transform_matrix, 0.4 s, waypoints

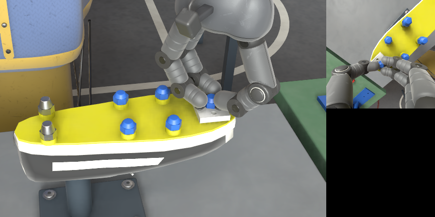R 551 336 176, 0 0 -100, -74 -67 0, 2, tips 0 -14 158, 15 11 160, -15 11 161. Camera 1050 174 568, -77 16 -61, 17 99 4
matrix: 0.672 -0.741 0.003 0.551 -0.741 -0.672 0.003 0.336 0.000 -0.004 -1.000 0.176; gripper: 0.002; thumb: 0.000 -0.014 0.158; index: 0.015 0.011 0.160; middle: -0.015 0.011 0.161

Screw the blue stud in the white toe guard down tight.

matrix: -0.081 -0.997 0.003 0.551 -0.997 0.081 0.002 0.334 -0.002 -0.003 -1.000 0.175; gripper: 0.000; thumb: 0.000 -0.011 0.156; index: 0.015 0.008 0.159; middle: -0.015 0.005 0.158
